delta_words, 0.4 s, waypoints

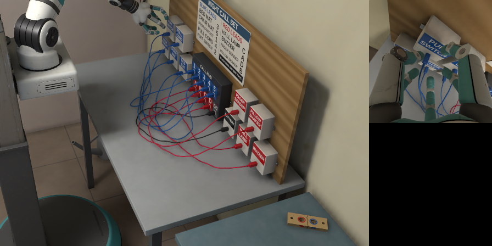R -71 975 2036, 72 64 27, 14 24 -96, 50, tips 0 -33 147, 42 -14 149, 20 26 147, -20 27 147, -32 -10 147. Base. Camera 1201, 3 60 80, 100 -5 0

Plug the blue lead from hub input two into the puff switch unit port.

R left 42 up 48 near 18 tipnear 1 tipleft 2 open 1t500500500i490504498m500500500r501500500l499500500 B500500500
